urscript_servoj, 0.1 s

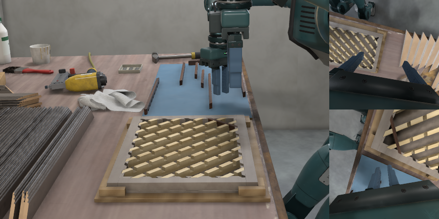R joints 86 29 -92 121 -96 88 -36, 339 -59 99, 0 1 -100, 79 62 1, 20. L joints 2 96 21 114 106 -108 27, 328 420 266, 0 -1 -100, 1 100 -1, 110. Torso joints 365. Base. Camera 380 1418 516, 8 -95 -30, -100 -7 -4
servoj([1.4956, 0.5075, -1.6014, 2.1157, -1.6668, 1.5337, -0.6245]) # right
rq_move(208) # right
servoj([0.0323, 1.6717, 0.3652, 1.9960, 1.8445, -1.8788, 0.4784]) # left
rq_move(0) # left
set_torso([0.365])
set_base([0.000, 0.000, 0.0000])

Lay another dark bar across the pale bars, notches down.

servoj([1.4944, 0.7148, -1.6019, 2.2146, -1.6698, 1.5387, -0.6455]) # right
servoj([0.0322, 1.6732, 0.3653, 1.9968, 1.8448, -1.8783, 0.4793]) # left
set_base([0.000, 0.000, 0.0001])
